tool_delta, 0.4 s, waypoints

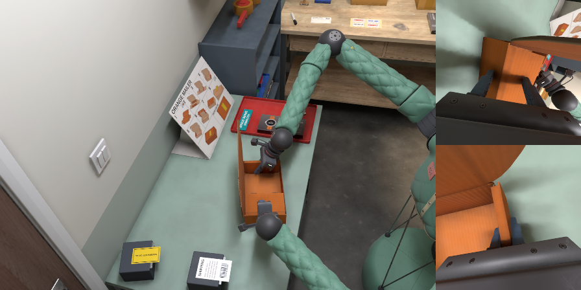R 46 1297 1077, -48 87 1, 3 0 100, 12. L 48 1232 819, -6 67 74, 1 -74 67, 62. Base. Camera 1320, -7 72 69, 100 10 0

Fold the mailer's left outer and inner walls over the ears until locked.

R499500502500502500491 L501503512541520507500 B500500500
